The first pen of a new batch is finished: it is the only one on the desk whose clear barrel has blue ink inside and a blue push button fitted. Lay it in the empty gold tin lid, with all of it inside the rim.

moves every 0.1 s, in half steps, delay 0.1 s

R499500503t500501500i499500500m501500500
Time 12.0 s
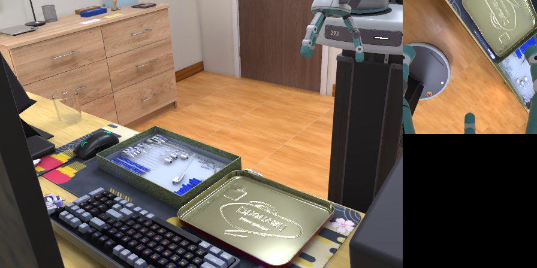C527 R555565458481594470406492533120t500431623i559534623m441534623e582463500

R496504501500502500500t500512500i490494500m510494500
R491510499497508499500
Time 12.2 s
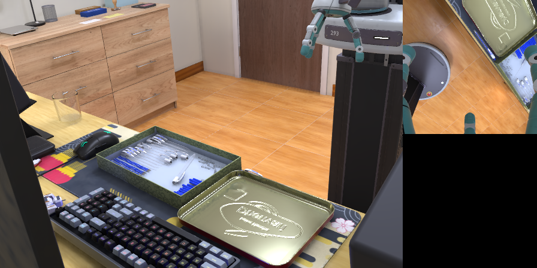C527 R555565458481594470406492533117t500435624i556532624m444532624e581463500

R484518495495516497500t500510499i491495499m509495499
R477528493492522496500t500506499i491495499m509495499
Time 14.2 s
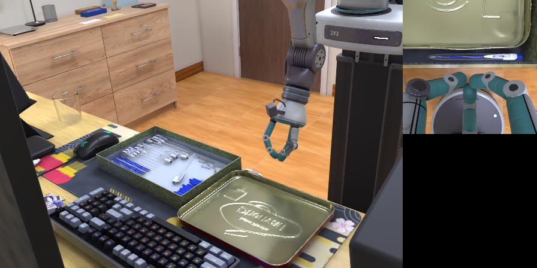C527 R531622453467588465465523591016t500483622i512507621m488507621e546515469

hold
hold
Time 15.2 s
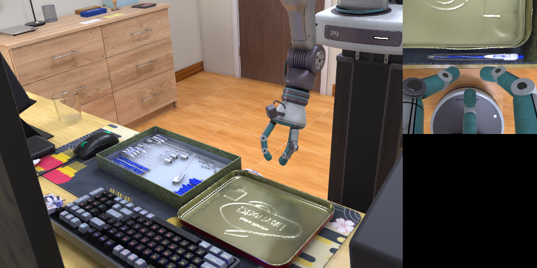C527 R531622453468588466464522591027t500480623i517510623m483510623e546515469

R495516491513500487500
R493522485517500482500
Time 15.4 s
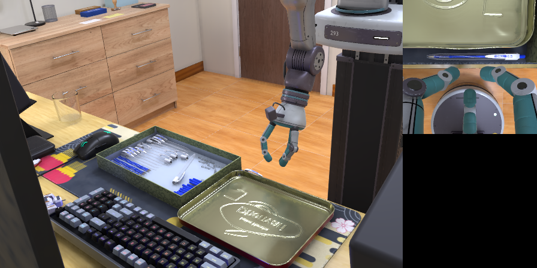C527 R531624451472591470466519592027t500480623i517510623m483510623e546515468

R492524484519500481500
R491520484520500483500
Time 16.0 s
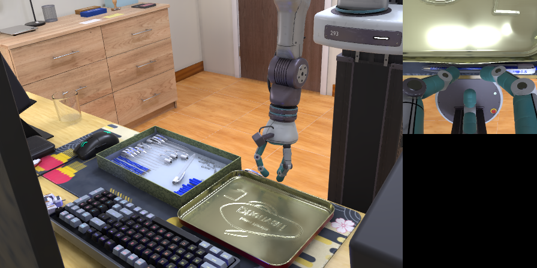C527 R528629447487598486468509594027t500480623i517510623m483510623e546518467

R487502487509500491500
R489502491510500492500
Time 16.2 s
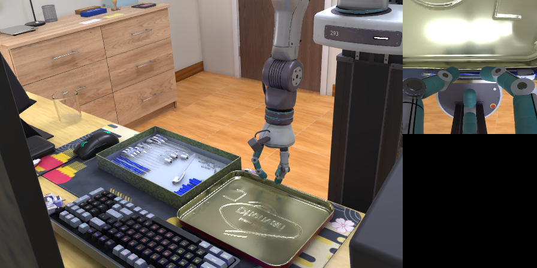C527 R527629446492599491468506595027t500480623i517510623m483510623e546519467

R491502492506500494500
R495508497503500497500
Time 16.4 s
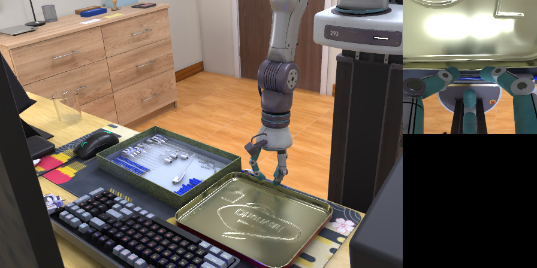C527 R526629445493600493468505595027t500480623i517510623m483510623e546521467

R500512500
R501514502
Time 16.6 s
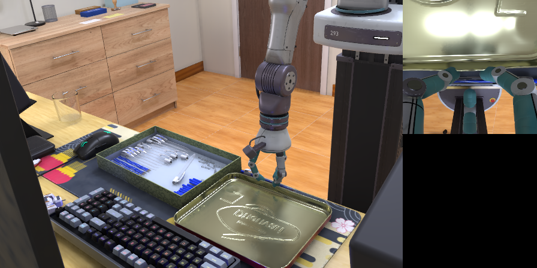C527 R526631445494600493468504595027t500480623i517510623m483510623e546522467

R501510502
R499508503
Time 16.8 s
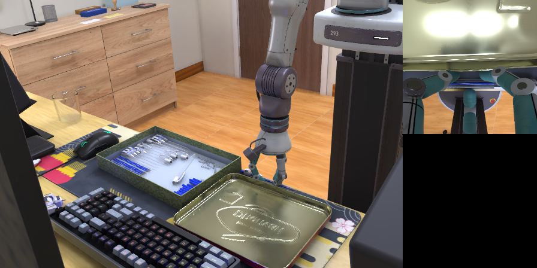C527 R526632445494600493468504595027t500480623i517510623m483510623e546523467

hold
hold
Rt500504500i496498500m503498500
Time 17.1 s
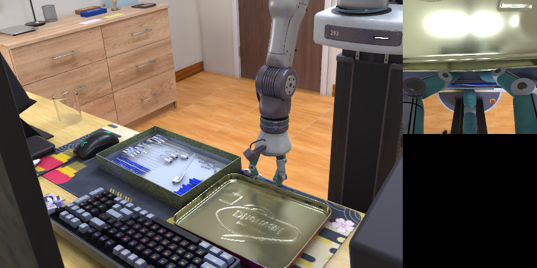C527 R526632445494600493468504595026t500480623i517510623m483510623e546523467

hold
Rt500504500
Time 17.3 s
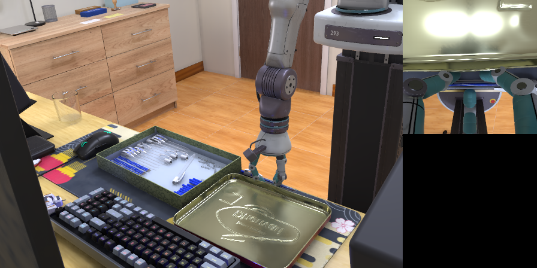C527 R526632445494600493468504595022t500483623i515509623m483510623e546523467

Rt500504500i496498500m504498500
Rt500504500i496498500
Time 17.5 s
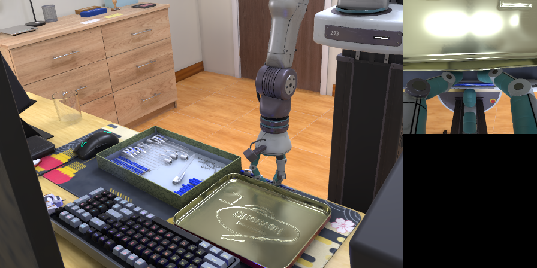C527 R526632445494600493468504595020t500485623i514508623m484509623e546523467

Rt500504500i496498500m504498500
Rt500504500i496498500m501500500
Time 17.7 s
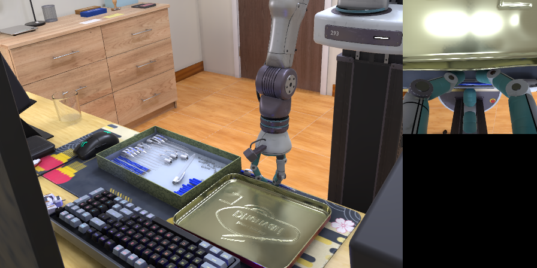C527 R526632445494600493468504595016t500488623i511507623m484509623e546523467

Rt500504500i496498500
Rt500504500i496498500
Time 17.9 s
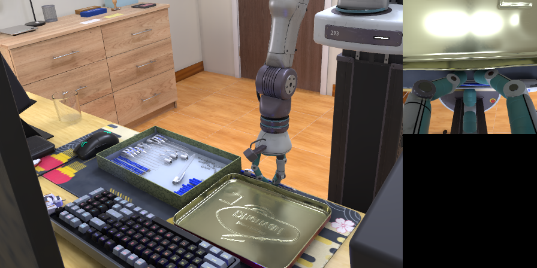C527 R526632445494600493468504595013t500491623i509505623m484509623e546523467

Rt500504500i496498500
Rt500504500i496498500
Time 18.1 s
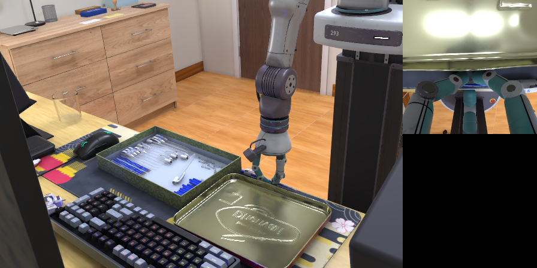C527 R526632445494600493468504595011t500492623i508505623m483510623e546523467

Rt500504500i496498500m501500500
Rt500504500
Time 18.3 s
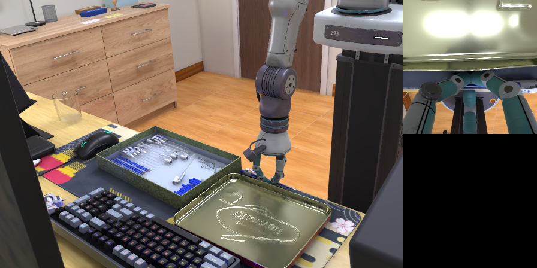C527 R526632445494600493468504595009t500494623i506504623m483510623e546523467

Rt500504497i494496496m507496497
Rt500509494i488493491m514492493
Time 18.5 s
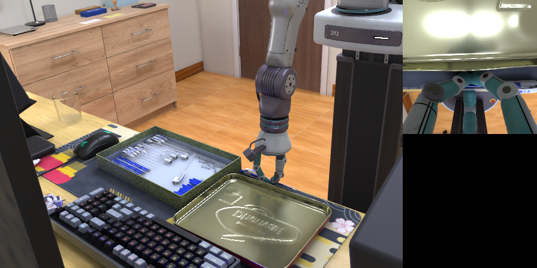C527 R526632445494600493468504595007t500495623i505503623m484509623e546523467

Rt500512492i484491488m518489490
hold
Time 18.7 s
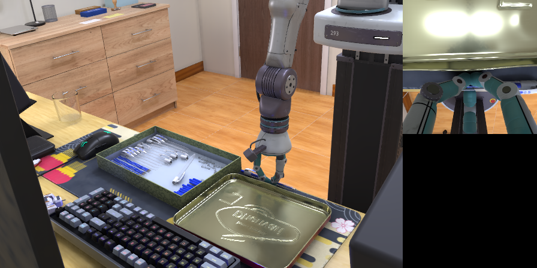C527 R526632445494600494468504595005t500496622i505503622m485509622e546523467

hold
R497502499
R497496499
R497488499
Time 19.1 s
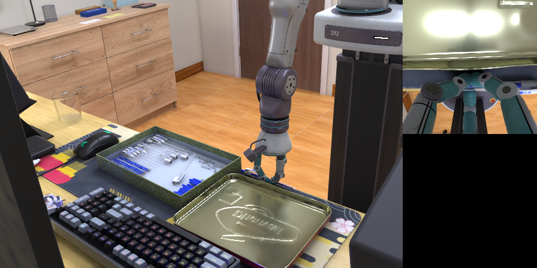C527 R526632445494600494468504595005t500496622i505503622m485508622e546523467

R497474497495500504500
R497464499490500508500
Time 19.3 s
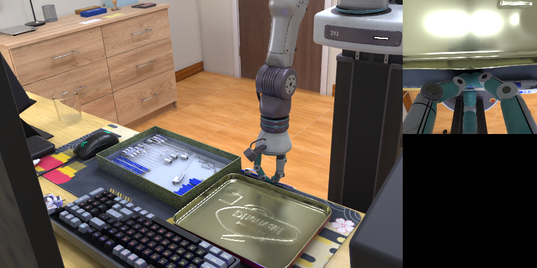C527 R526630445493599492468505595004t500496622i505503622m486508622e546521467

R495460497485500513500
R492464494484500514500
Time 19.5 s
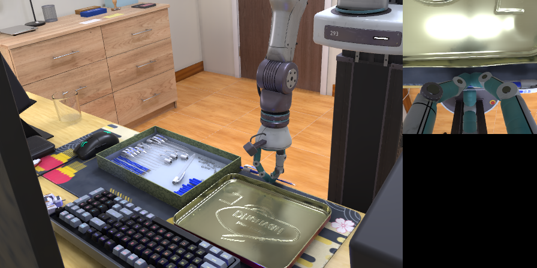C527 R525626444489599488468508594004t500496622i505503622m486508622e546517468

R494478496
R497490499497500503500
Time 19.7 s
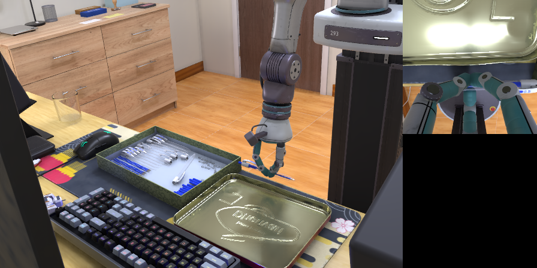C527 R525623443485597484468511594004t500496622i505503622m486508622e547514468

R499498503
hold
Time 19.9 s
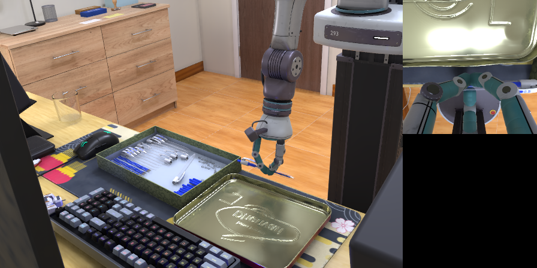C527 R525623443485597483468511594004t500496622i505503622m486508622e547514468

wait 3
R499500503
hold
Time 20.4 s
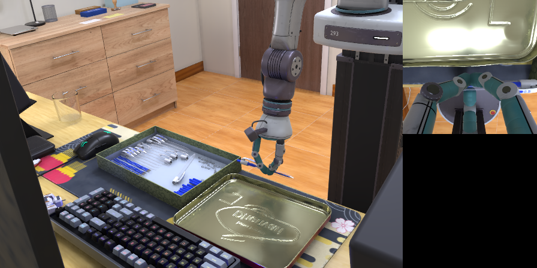C527 R524623443485597483468511594004t500496622i505503622m486508622e547514468

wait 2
R496496493495498504500
R491490480492498507500
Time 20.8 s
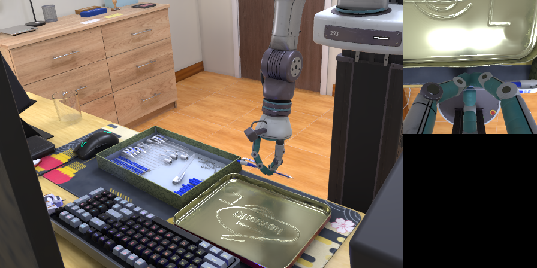C527 R524623443484597483467511594004t500496622i505503622m486508622e547514468

R482488460487498511500
R475490445484496514500
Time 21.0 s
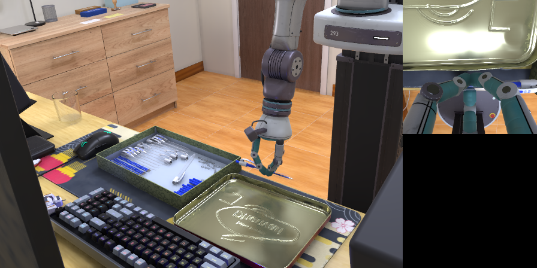C527 R523622440482596480466513593004t500496622i505503622m486508622e547514467

R473500437484496514500
R473508437485496511500
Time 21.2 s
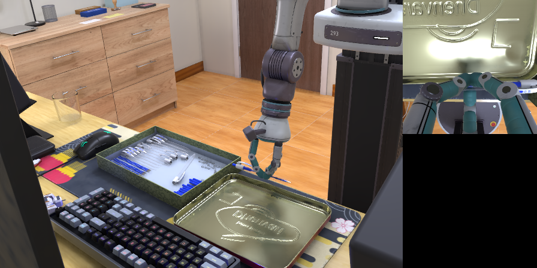C527 R519621432477593473464518592004t500496622i505503622m486508622e548516466

R475518445488496508500
R480526454490496508500
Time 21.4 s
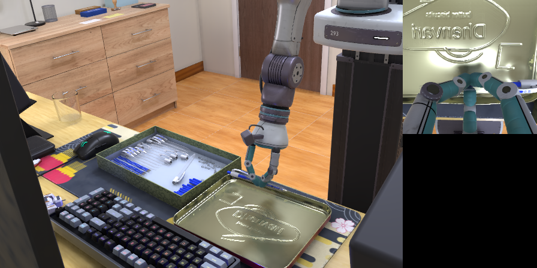C527 R517623426474591469462520590004t500496622i505503622m486508622e549521465

R487530468493498504500
R492530484495500504500
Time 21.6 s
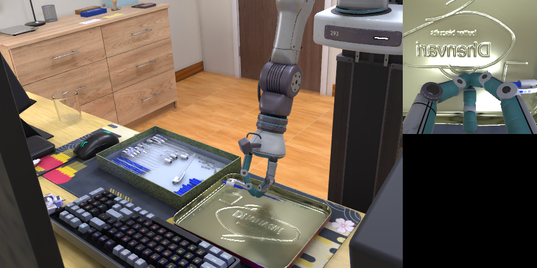C527 R515626422473590467461521589004t500496622i505503622m486508622e549525464

R496524495
R497518499
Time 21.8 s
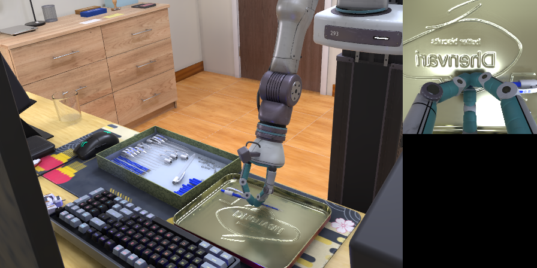C527 R515628421472590466461522589004t500496622i505503622m486508622e549529464

R500510500
hold
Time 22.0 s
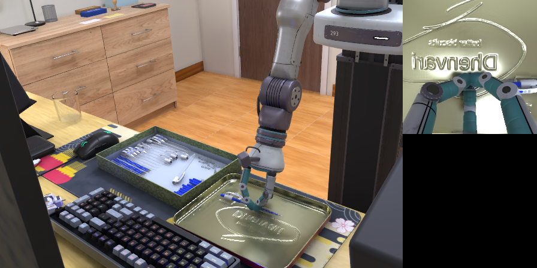C527 R514630421472590466461522589004t500496622i505503622m486508622e549530464

hold
Rt500509495i489493492m512493494
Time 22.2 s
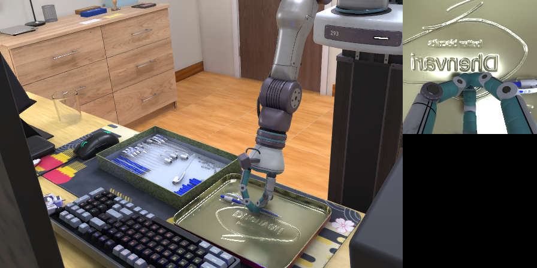C527 R514630421472590465461522589004t500496622i505503622m486508622e549530464

Rt500503499i496498498m504498499
Rt500499500i501501500m499500500
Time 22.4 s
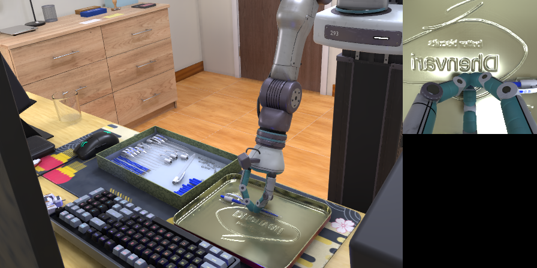C527 R514630421472590465461522589005t500495623i505503622m486508622e549530464

R501500504500500500500t500497500i503502500m497502500
Rt500495500i504502500m496503500
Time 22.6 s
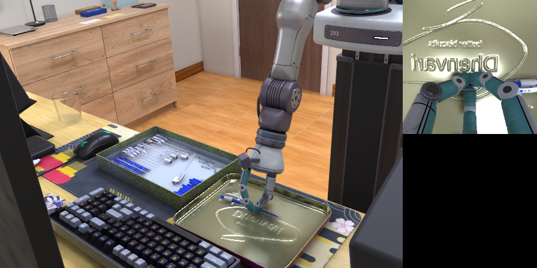C527 R515630421472590465461522589009t500493623i507504622m485509622e549530464

Rt500486500i511507500m490506501
Rt500484499i512507500m488507501
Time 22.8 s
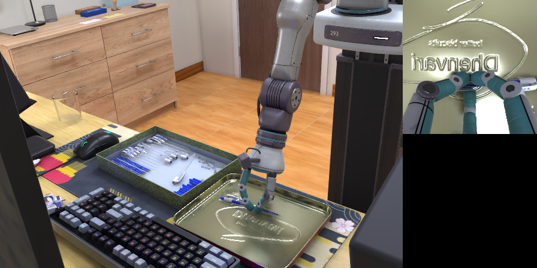C527 R515630421472590465461522589015t500488623i510506622m484509621e549530464

Rt500491500i508505501m487508502
Rt500493501i507504501m483510502
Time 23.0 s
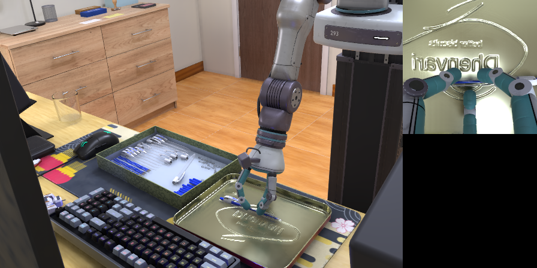C527 R515630421472589465461522589029t500479622i517510622m481511621e549530464

R499500504t500497501m482510502
R499496504t500493500i507504500m477513501
